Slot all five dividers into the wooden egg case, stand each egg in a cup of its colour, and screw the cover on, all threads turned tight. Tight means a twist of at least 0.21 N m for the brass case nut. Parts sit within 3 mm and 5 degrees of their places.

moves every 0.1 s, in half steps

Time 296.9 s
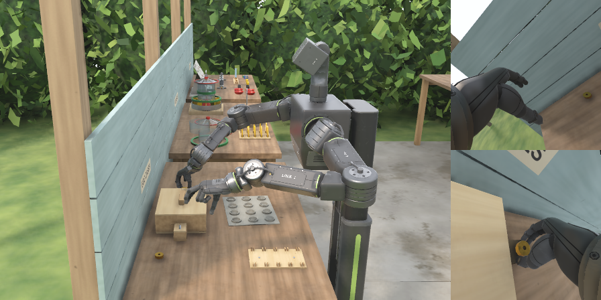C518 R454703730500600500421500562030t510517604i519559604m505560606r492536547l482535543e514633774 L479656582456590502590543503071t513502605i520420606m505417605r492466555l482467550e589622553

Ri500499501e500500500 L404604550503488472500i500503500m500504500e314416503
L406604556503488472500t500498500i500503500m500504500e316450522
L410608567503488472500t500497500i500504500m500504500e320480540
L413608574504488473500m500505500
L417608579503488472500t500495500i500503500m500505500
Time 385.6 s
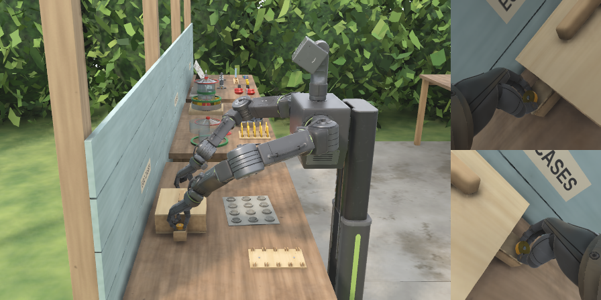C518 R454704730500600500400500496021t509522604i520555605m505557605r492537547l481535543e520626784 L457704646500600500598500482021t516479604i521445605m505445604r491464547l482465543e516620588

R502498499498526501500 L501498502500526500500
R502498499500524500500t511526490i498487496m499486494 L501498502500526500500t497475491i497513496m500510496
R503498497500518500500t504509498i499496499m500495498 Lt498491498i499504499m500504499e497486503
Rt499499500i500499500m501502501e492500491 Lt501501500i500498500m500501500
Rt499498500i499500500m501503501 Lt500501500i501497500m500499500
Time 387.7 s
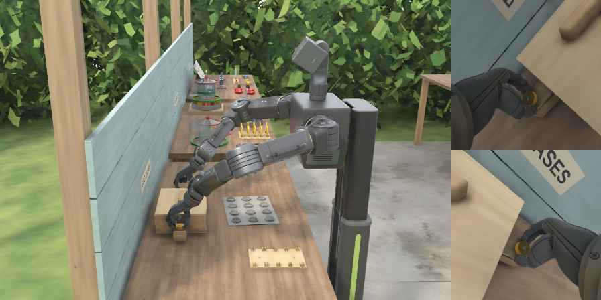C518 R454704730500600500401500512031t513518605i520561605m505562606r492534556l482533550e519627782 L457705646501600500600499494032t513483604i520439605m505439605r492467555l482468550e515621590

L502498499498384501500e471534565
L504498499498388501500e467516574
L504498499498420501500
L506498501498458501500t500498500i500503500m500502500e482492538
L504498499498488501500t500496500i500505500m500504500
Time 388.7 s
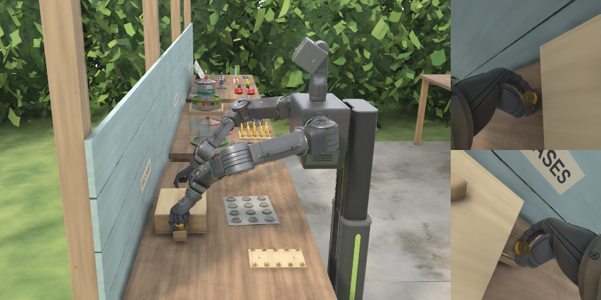C518 R454704730500600500401500512031t513518605i520561605m505562606r492534556l482533550e519627782 L458704646501600500586500552025t513481604i520443605m505443605r492467555l482468550e510623600

L503498500500524500500t503470489i498515495m499512495
L502498499500522500500t502476492i498512496m499510496r500500497l501500498
L502498499500518500500i498513496m500511496l501500498
Lt501474490i498515495m500512495r500500498
L502498499500508500500t501470488i498517495m500513495r500500498l500500498
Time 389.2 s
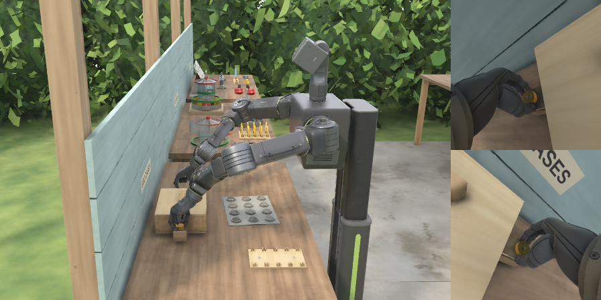C518 R454704730500600500401500512031t513518605i520561605m505562606r492534556l482533550e519627782 L458705646501600500592499540022t515478604i519444605m505445604r492467552l483468547e511622598

L502498499501506502500t500467486i498518494m500514494r500500498l500500498
Lr500500498
L503498500500504500500t500467485r500500498l500500498
Lr500499498l500499498
hold
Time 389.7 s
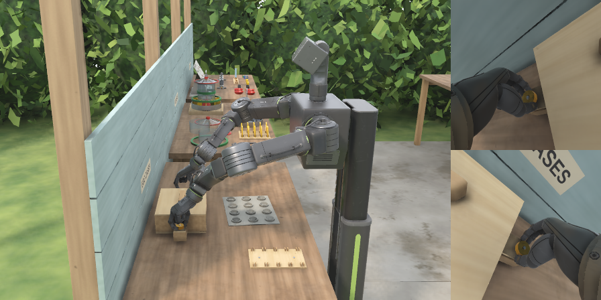C518 R454704730500600500401500512031t513518605i520561605m505562606r492534556l482533550e519627782 L458704646501600500593500537021t515478604i520444605m504445605r492467549l482467544e512622597

hold
Lt499468485r499499499l500499499
L502498499500502500500
L502498499500504500500
Lt498468486r500499499l500499500
L502498499501504502500
hold
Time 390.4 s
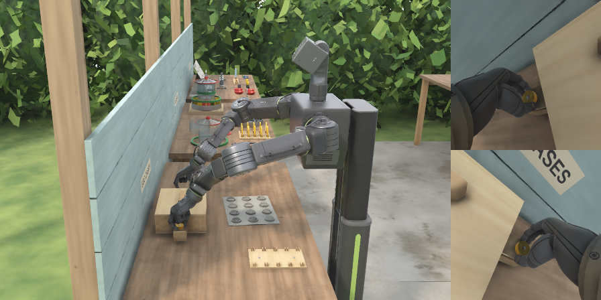C518 R454704730500600500401500512031t513518605i520561605m505562606r492534556l482533550e519627782 L458704646501600500593499536021t515478604i520444605m504445605r492465547l482465543e512622597

Lt497468486r500499500
L502498499500504500500
L503498500500510500500
L503498500500516500500
L503498500500520500500t496468485
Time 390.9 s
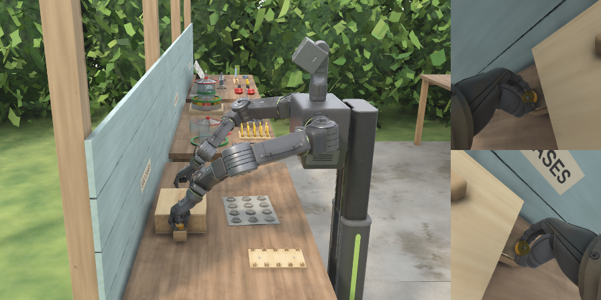C518 R454704730500600500401500512031t513518605i520561605m505562606r492534556l482533550e519627782 L458704646500600500594500534021t515478604i520444605m504445605r492464547l482465543e512622596

L502498499500522500500
L502498499500524500500
L502498499500524500500t496475491i499514496m501510496
L503498500500520500500t497491498i500505499m500504499
Lt499500500i500499500m500499500
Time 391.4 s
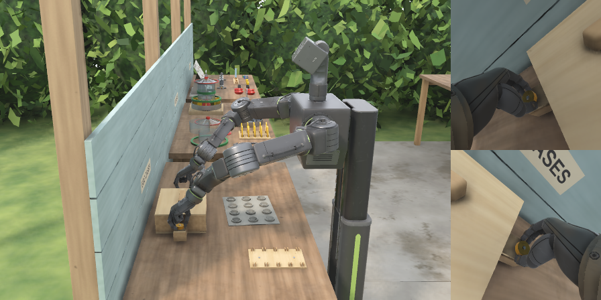C518 R454704730500600500401500512031t513518605i520561605m505562606r492534556l482533550e519627782 L458704646500600500598500519022t517478604i520443606m504444605r492464547l482465543e513621594

Lt499501500i500499500
Lt498502500i499498500m500498500
Lt498502500i500498500m500498500
Lt498504500i500496500m500497500
hold
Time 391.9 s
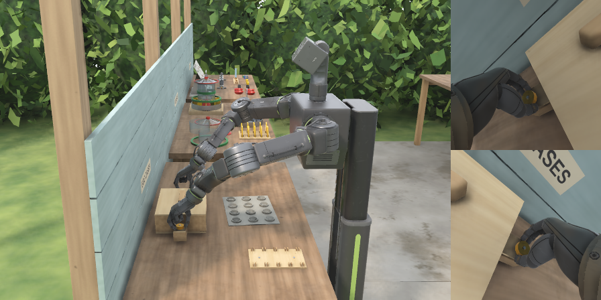C518 R454704730500600500401500512031t513518605i520561605m505562606r492534556l482533550e519627782 L458704646501600500599499516029t515482604i520439606m504441605r492464547l482465543e513621593

Lt499502500i500499500r500500501l500500501
Lt499500500m501499500r500500503l500500503
Lt498499500r500502505l500501503
Lr500501503l501502505
Lr500502503l501502503
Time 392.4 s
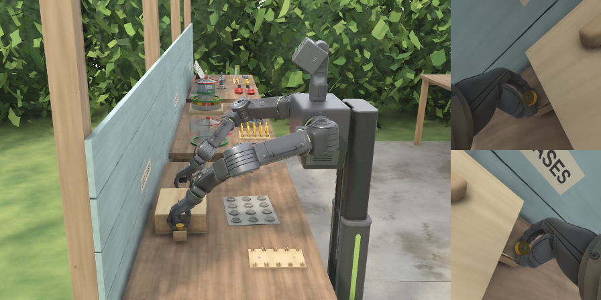C518 R454704730500600500401500512031t513518605i520561605m505562606r492534556l482533550e519627782 L458704646501600500599499516032t513483604i520438606m505439605r492465551l482466547e513621593

Lr500501503
Ll500500502
Rt500498500i500502500m500501500 L502498499t500501500i500499499m500498500
R502494499 L502494499r500500502e497494505
R502486499 L502486499i500499500r500500501e497486503
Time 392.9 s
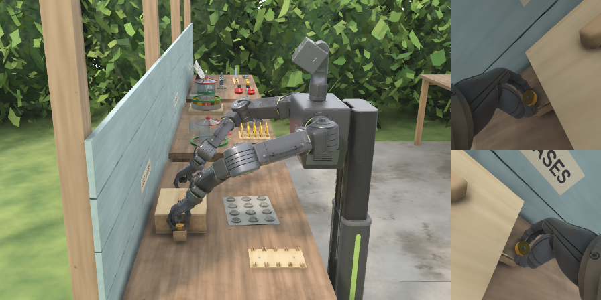C518 R454704730500600500401500512033t512517605i520562605m505562606r492534556l482533550e519627782 L458704646501600500599499516033t513483604i520438605m505438605r492466555l482467550e513620593

R503464500 L502464499
R503440500 L502440499
R503412500e504458515 L502414499
R504394499t500499500i500501500m500501500e507448518 L504396499t500501500i500499500m500499500
R511384504500498500500e513444523 L512384495500502500500
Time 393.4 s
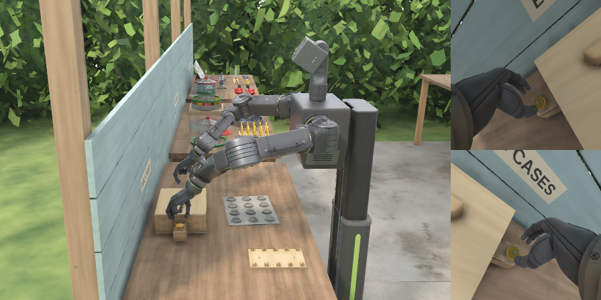C518 R454695730500600500401500512034t512516605i520563605m505563606r492534556l482533550e520621785 L458695646500600500599500516034t513484604i520437606m505437605r492466555l482467550e514613591

R520380509500494500500t500498500i500502500m500502500e523444531 L521378491500506500500t500503500i500498500m500498500
R535382520502486499500t500497500i500502500m500503500e540446545 L537382482500512500500t500503500i500497500m500497500
R551388530502478499500t500498500m500502500 L554388474500518500500i500498500m500498500
R566402539500472500500t500496500i500504500m500504500 L569402467500522500500t500504500i500496500m500496500
R572420544500470500500t500498500i500502500m500502500 L576420463500524500500t500502500i500498500m500498500
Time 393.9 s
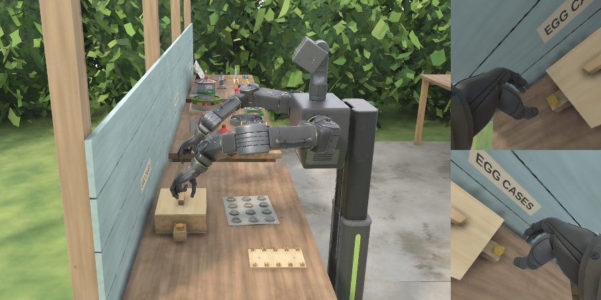C518 R460670734500600500400500503041t512513605i520566605m505566606r492534556l482533550e529611794 L464670642500600500600500508041t513487604i520434606m505434605r492466555l482467550e522600581

R570440541500472500500t500495500i500505500m500504500 L574440465499522498500t500505500i500496500m500496500
R561456536500476500500 L563458469499520498500e559480449
R540474524500482500500 L542474478t500503500
L524488488
hold
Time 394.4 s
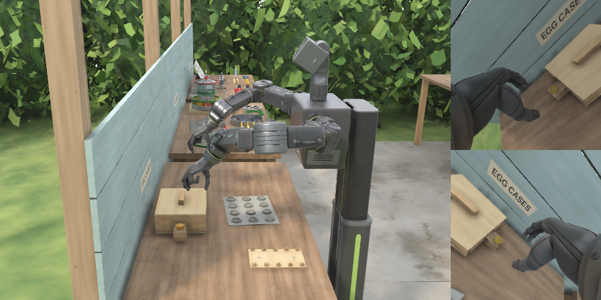C518 R470662740499600500401499488049t512508605i520571605m505570606r492534556l482533550e542610802 L475662637500600500600500497049t512492605i520430606m505430605r492466555l482467550e532596571

hold
R503498500
hold
hold
hold
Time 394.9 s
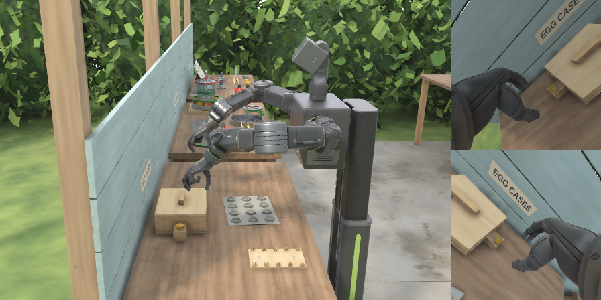C518 R471662741499600500401499487050t512508605i520571605m505570606r492534556l482533550e542610803 L476662637500600500600500496050t512492605i520430606m505430605r492466555l482467550e533596571

hold
hold
hold
hold
hold
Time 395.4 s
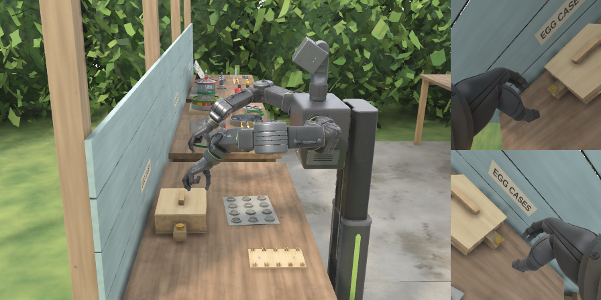C518 R471662741499600500401499487050t512508605i520571605m505570606r492534556l482533550e542610802 L476662637500600500600500496050t512492605i520430606m505430605r492466555l482467550e533596571

hold
hold
hold
hold
hold
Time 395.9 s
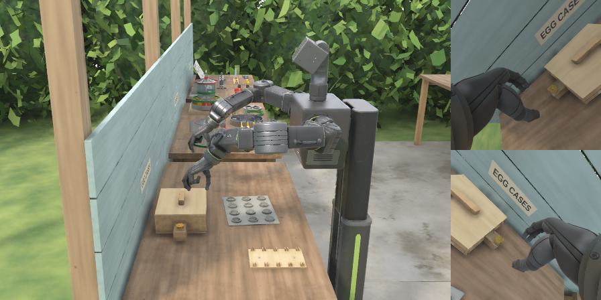C518 R471662741499600500401499487050t512508605i520571605m505570606r492534556l482533550e542610802 L476662637500600500600500496050t512492605i520430606m505430605r492466555l482467550e533596571

done
